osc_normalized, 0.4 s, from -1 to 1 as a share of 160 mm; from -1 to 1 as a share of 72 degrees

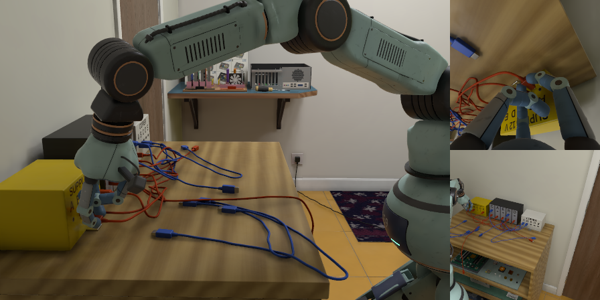R 626 295 870, 24 -16 -96, 95 22 21, 19, tips 0 28 100, 11 4 144, -11 -1 142. Base. Camera 405 944 1160, 2 -96 -26, -100 -2 -1

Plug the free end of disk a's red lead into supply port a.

[0.042, 0.002, 0.004, 0.004, 0.035, 0.002, 0.95, 0.000, 0.001, 0.012, 0.000, 0.000, 0.000, 0.000, 0.000, 0.000, 0.000, 0.000, 0.000]
